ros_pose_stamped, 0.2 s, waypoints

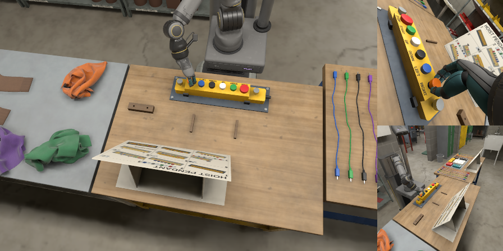R 380 -128 87, -1 0 -100, 87 49 -1, 18, tips 12 23 104, 20 54 105, 6 54 106. Base. Camera 956 25 1035, -37 -12 -92, -16 98 -7
pose: {position: {x: 0.3800, y: -0.1278, z: 0.0873}, orientation: {x: -0.507, y: -0.862, z: 0.002, w: 0.004}}
gripper: {position: 0.0182}
thumb: {thumb_x: 0.0124, thumb_y: 0.0231, thumb_z: 0.1044}
index: {index_x: 0.0205, index_y: 0.0540, index_z: 0.1052}
middle: {middle_x: 0.0057, middle_y: 0.0537, middle_z: 0.1056}
base: {forward: 0.0000, left: 0.0000, turn_left: 0.000}

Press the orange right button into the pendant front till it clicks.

pose: {position: {x: 0.3809, y: -0.1265, z: 0.0843}, orientation: {x: -0.507, y: -0.862, z: 0.000, w: 0.000}}
gripper: {position: 0.0038}
thumb: {thumb_x: 0.0154, thumb_y: 0.0463, thumb_z: 0.0963}
index: {index_x: 0.0181, index_y: 0.0414, index_z: 0.1010}
middle: {middle_x: 0.0051, middle_y: 0.0418, middle_z: 0.1008}
base: {forward: 0.0002, left: 0.0001, turn_left: 0.001}
